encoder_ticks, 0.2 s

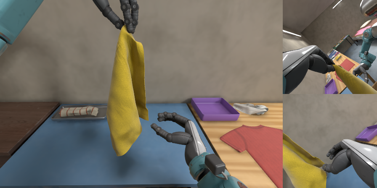R joints 37 34 -47 142 159 59 -40, 497 -51 1043, 53 85 0, 84 -53 7, 28, tips 15 25 124, 21 68 126, 4 69 125. L joints 121 12 -50 41 128 -95 -45, 527 30 1288, -8 -46 -88, 15 87 -47, 0, tips 15 -40 125, 22 -49 125, 4 -49 127. Torso joints 218. Base. Head 0 29. Camera 198 0 1298, 88 0 -48, 0 -100 0
2467,2433,1511,3661,3861,2720,1592,28,15,25,124,21,68,126,4,69,125,3429,2185,1474,2513,3502,970,1537,0,15,-40,125,22,-49,125,4,-49,127,218,0,0,2048,2049,2373

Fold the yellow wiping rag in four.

2490,2392,1498,3635,3871,2741,1586,28,15,25,124,21,68,126,4,69,125,3429,2185,1475,2513,3503,970,1537,0,17,-58,119,20,-39,122,5,-41,123,218,0,0,2048,2049,2372
